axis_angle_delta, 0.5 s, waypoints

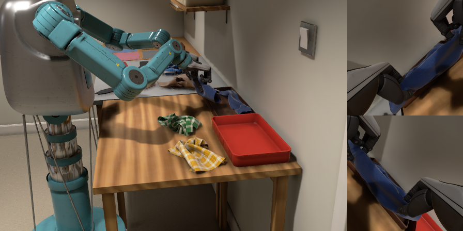R 593 -63 124, 19 1 -98, 98 7 19, 0, tips 14 34 126, 17 51 126, 7 45 63. L 595 121 123, 18 -1 -98, -98 8 -18, 0, tips 16 -35 124, 17 -52 125, 7 -45 62. Base. Camera 177 -1524 603, 18 91 -37, 98 -20 -3

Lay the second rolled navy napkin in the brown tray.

right position: 3.4 0.0 -0.7; rotation: 0.15 -0.75 -0.64 1.9; thumb: 0.3 2.0 -0.6; index: 0.3 -1.6 -0.7; middle: 0.0 0.0 0.1
left position: 3.9 0.1 -0.5; rotation: -0.18 -0.78 -0.60 1.6; gripper: 0.0; thumb: 0.1 -1.7 -0.6; index: 0.3 1.6 -0.7; middle: 0.0 0.0 0.0
